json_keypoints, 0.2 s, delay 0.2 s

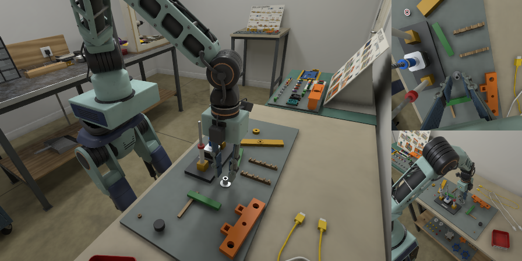R 524 -80 60, 0 1 -100, 100 -1 0, 29. Base. Camera 714 -480 475, -48 70 -53, 85 53 -7
{"arm": {"points": [524.2, -80.6, 179.5, 499.3, -79.8, 59.6, 548.3, -80.3, 59.5]}, "base": [0.0, 0.0, 0.000]}

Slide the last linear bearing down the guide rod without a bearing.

{"arm": {"points": [523.9, -79.6, 159.1, 499.8, -79.3, 39.0, 548.7, -80.0, 39.2]}, "base": [-0.1, -0.1, 0.000]}
